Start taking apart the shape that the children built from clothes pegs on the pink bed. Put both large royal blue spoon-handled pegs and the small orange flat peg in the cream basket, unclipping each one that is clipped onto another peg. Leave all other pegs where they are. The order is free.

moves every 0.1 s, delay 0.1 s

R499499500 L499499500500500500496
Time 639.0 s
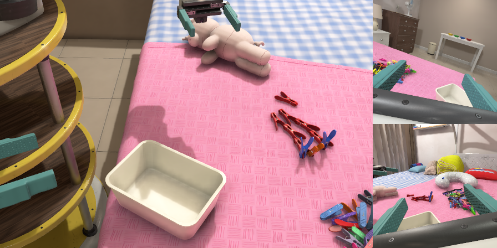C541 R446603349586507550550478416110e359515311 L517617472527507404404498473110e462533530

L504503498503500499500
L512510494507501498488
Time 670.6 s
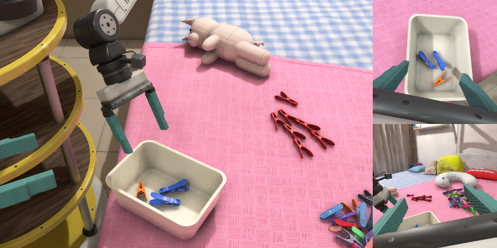C541 R446603349586507550550478416110e359515311 L475657414537586464430500428100e470574520

hold
hold
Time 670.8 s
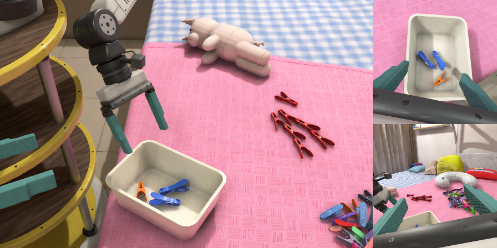C541 R446603349586507550550478416110e359515311 L475657414537586464430500428100e471574520

hold
hold
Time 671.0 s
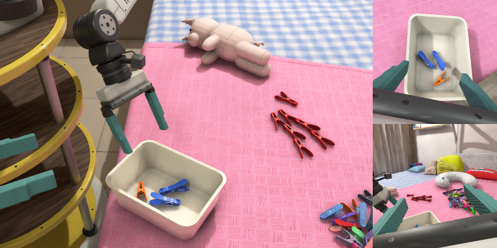C541 R446603349586507550550478416110e359515311 L475657414537586464430500428100e471574520

hold
hold
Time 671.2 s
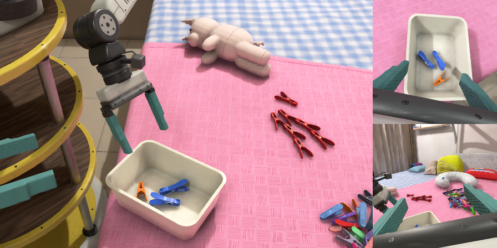C541 R446603349586507550550478416110e359515311 L475657414537586464430500428100e471574520

hold
hold
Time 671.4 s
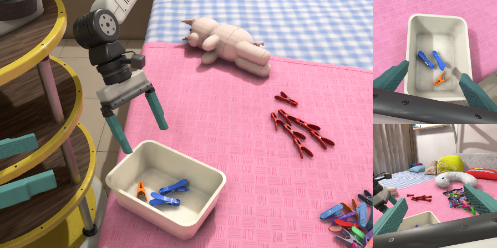C541 R446603349586507550550478416110e359515311 L475657414537586464430500428100e471574520

done
